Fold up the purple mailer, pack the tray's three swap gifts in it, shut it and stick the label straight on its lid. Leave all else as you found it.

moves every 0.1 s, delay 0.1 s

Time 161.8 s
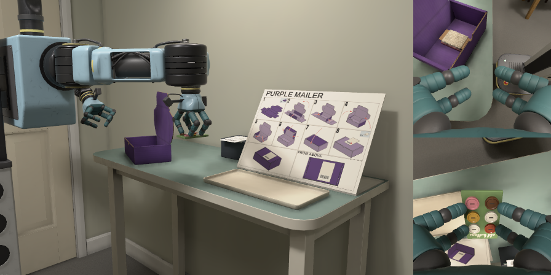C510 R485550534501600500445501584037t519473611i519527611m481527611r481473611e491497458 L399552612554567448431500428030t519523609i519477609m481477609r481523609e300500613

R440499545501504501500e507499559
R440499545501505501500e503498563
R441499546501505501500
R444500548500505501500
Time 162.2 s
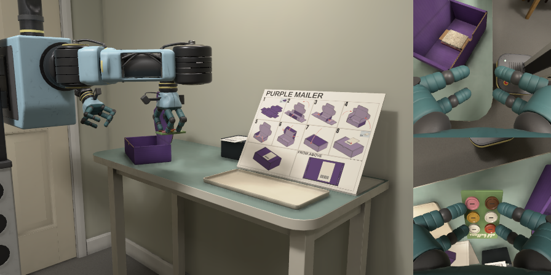C510 R469549546501600500449501586037t519473611i519527611m481527611r481473611e493497471 L399552612554567448431500428030t519523609i519477609m481477609r481523609e300500613

R449501550501504501500
R456502553501505501500
R464503555501505501500
R471504557501505501500e475500558
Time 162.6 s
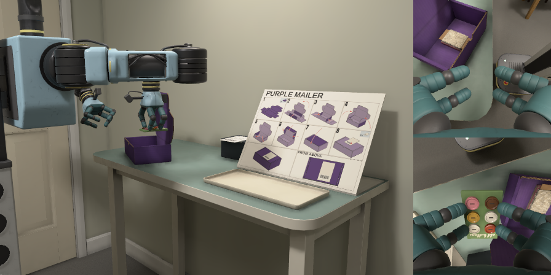C510 R452550565500600499454501589037t519473611i519527611m481527611r481473611e488497498 L399552612554567448431500428030t519523609i519477609m481477609r481523609e300500613

R476504558501505501500
R479505558502505500500
R481505558502505500500
R482505558502505500500
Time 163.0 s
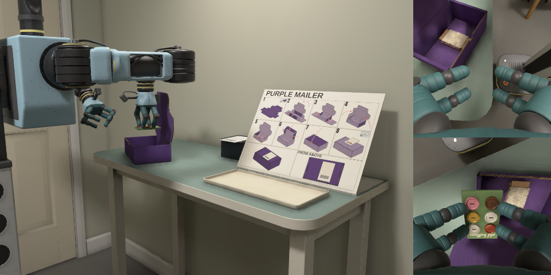C510 R446551581500600499458501591037t519473611i519527611m481527611r481473611e482497511 L399552612554567448431500428030t519523609i519477609m481477609r481523609e300500613

R484505554501504500500
R485504547501504500500
R489503534
R493502520
